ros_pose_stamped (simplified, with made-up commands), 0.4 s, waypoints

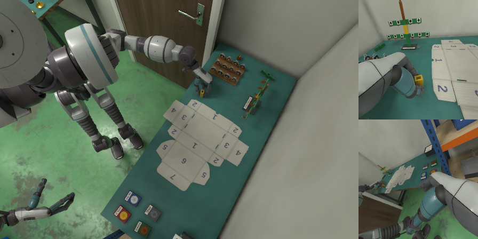R 370 -247 176, -60 67 -44, 80 55 -24, 119, tips 21 -14 152, 30 130 154, 6 130 155. L 193 651 29, 34 -26 -90, -63 -78 -2, 8, tips 22 -38 153, 24 -78 155, 9 -55 93. Base. Camera 656 248 1183, -30 16 -94, 47 88 0
right_pose: {position: {x: 0.3697, y: -0.2465, z: 0.1763}, orientation: {x: -0.449, y: -0.721, z: -0.148, w: 0.507}}
right_gripper: {position: 0.1190}
right_thumb: {thumb_x: 0.0213, thumb_y: -0.0136, thumb_z: 0.1519}
right_index: {index_x: 0.0299, index_y: 0.1296, index_z: 0.1536}
right_middle: {middle_x: 0.0058, middle_y: 0.1303, middle_z: 0.1545}
left_pose: {position: {x: 0.1932, y: 0.6509, z: 0.0286}, orientation: {x: 0.920, y: -0.326, z: 0.208, w: 0.066}}
left_gripper: {position: 0.0080}
left_thumb: {thumb_x: 0.0216, thumb_y: -0.0378, thumb_z: 0.1534}
left_index: {index_x: 0.0237, index_y: -0.0777, index_z: 0.1551}
left_middle: {middle_x: 0.0090, middle_y: -0.0546, middle_z: 0.0927}
base: {forward: 0.0000, left: 0.0000, turn_left: 0.000}

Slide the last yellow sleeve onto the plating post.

right_pose: {position: {x: 0.3698, y: -0.2466, z: 0.1766}, orientation: {x: -0.448, y: -0.721, z: -0.148, w: 0.506}}
right_thumb: {thumb_x: 0.0212, thumb_y: -0.0135, thumb_z: 0.1519}
right_index: {index_x: 0.0300, index_y: 0.1295, index_z: 0.1536}
right_middle: {middle_x: 0.0057, middle_y: 0.1302, middle_z: 0.1545}
left_gripper: {position: 0.0000}
left_thumb: {thumb_x: 0.0217, thumb_y: -0.0461, thumb_z: 0.1516}
left_index: {index_x: 0.0251, index_y: -0.0678, index_z: 0.1534}
left_middle: {middle_x: 0.0090, middle_y: -0.0546, middle_z: 0.0907}
base: {forward: 0.0000, left: -0.0002, turn_left: 0.000}
